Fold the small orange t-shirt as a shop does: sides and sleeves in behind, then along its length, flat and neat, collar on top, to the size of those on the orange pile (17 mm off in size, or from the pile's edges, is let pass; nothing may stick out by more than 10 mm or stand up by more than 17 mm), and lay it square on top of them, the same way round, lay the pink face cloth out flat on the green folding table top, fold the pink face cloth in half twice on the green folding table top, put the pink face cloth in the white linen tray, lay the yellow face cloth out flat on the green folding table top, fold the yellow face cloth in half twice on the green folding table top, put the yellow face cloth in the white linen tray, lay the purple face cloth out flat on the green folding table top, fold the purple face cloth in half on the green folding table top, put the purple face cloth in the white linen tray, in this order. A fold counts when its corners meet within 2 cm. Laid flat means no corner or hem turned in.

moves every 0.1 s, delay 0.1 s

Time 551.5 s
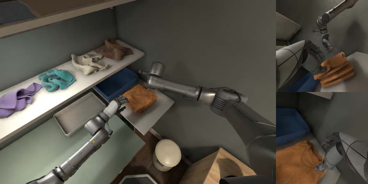C550 R519655398485599494524510596078t511503634i525598636m506597636r489597631e589600318 L478662359551560562462580454032t515473634i525425635m507425636r488424631e404641241

R499505508495513502500t500503500i500499500m500499500
R499504508494513502500t500499500m501500500
R498505508493514502500t500500499
R498506509493515503500t500503500i500498500m500499500
R498509507493514503500t500499500i500501500m500501500
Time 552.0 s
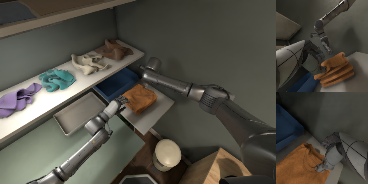C550 R518659403477596486549524584075t511505634i524596636m507596636r489597631e579600321 L479662359551560562462580454032t515473634i525425635m507425636r488424631e404641241

R499510505494512503500t500501500i501500500m500500499
R499511503496508502500t500499500i500501500m500501500
R500514501
R501516500500501500500
R501517499
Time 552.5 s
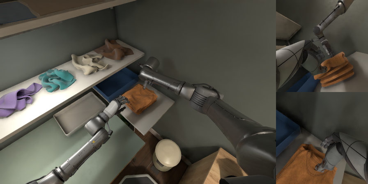C550 R517666406470594481560533573075t511505634i525596636m507597636r489597631e569601323 L479662359551560562462580454032t515473634i525425635m507425636r488424631e404641241

R500515498
R500511498
R501506499
hold
hold
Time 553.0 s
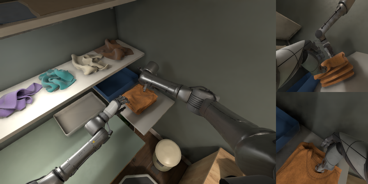C550 R517673406470594482560533573075t511505634i525596636m507597636r489597631e566603321 L479662359551560562462580454032t515473634i525425635m507425636r488424631e404641241

hold
R499499497
R498499496e499498502
R497498495
R497498496
R498499496
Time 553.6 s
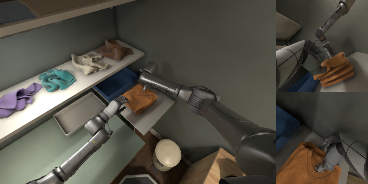C550 R516672404470594482560533573075t511505634i525597636m507597636r489597631e567603321 L479662359551560562462580454032t515473634i525425635m507425636r488424631e404641241

R497499495
R497499495
R497499495
R498499495
R498499496
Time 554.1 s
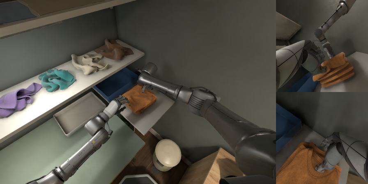C550 R514672403470594482560533573076t511505634i525597636m507597636r489597631e567604321 L479662359551560562462580454032t515473634i525425635m507425636r488424631e404641241

R498499496i501499500
R497499496
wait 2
R500499498
hold
Ri499500500
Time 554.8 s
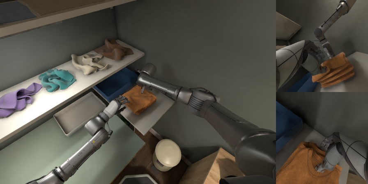C550 R513672402470594482560533573075t511505634i525596636m507597636r489597631e567604321 L479662359551560562462580454032t515473634i525425635m507425636r488424631e404641241

hold
R499499498 L498498496
R498499496 L495497493
R497498495 L493496492
R498498495 L493496492
R498499496 L493497491
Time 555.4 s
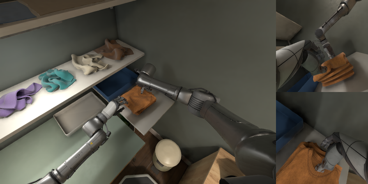C550 R512672401470594482560533573076t511505634i525597636m507597636r489597631e567605320 L476661357551560562462580454032t515473634i525425635m507425636r488424631e402641239

R498499496 L493497491
R497499496 L494496492
R497499496 L494496492
R497499495m500499500 L494497492
R498499495 L494497492
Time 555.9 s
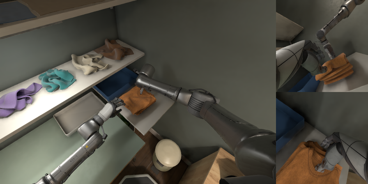C550 R511672399470594482560533573076t511505634i525597636m507597636r489597631e567605320 L472660353551560562462580454032t515473634i525425635m507425636r488424631e398639235

R499499497 L496497494
Rm500498499
hold
hold
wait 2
L501499499
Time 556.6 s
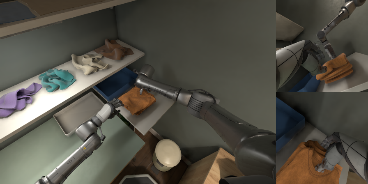C550 R510672398470594482560533573075t511505634i525597636m507596635r489597631e567606320 L471659351551560562462580454032t515473634i525425635m507425636r488424631e396638233

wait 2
R502492500m500499501r500498500 Lt500502500i500498500m500499500r500499500
R502484501t501503500i500496500m500500501r500495500 Lt499505500i500495500m500495500r500495500
R503479501t501507500i500492500r500492500 L501499498t499508500i500492500m500492500r500492500
R505479502t502510500i500490500r500490500 Lt498510500i500490500m500490500r500490500
R505484503500499499500t502510500i500490500r500490500 L501500499t498511500i500489500m500490500r500490500
